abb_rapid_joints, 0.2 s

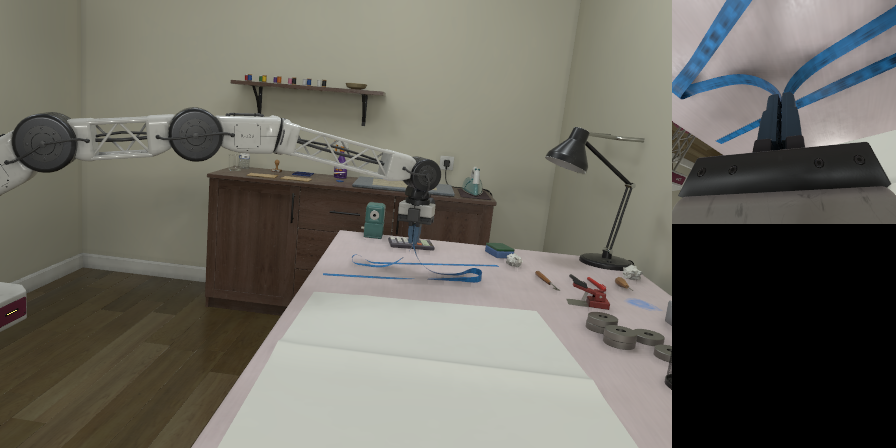R joints -23 58 17 26 0 79 -56, 1173 479 881, 0 0 -100, 98 -19 0, 2. Camera 1158 -1222 1245, -12 97 -20, 99 14 8
MoveAbsJ [-22.6,58.2,16.8,26.0,-0.2,78.8,-56.3], vmax, fine, tool0;
g_MoveTo 2.1;

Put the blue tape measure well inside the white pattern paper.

MoveAbsJ [-22.4,57.7,17.1,26.4,-0.2,78.8,-55.9], vmax, fine, tool0;
g_MoveTo 3.8;
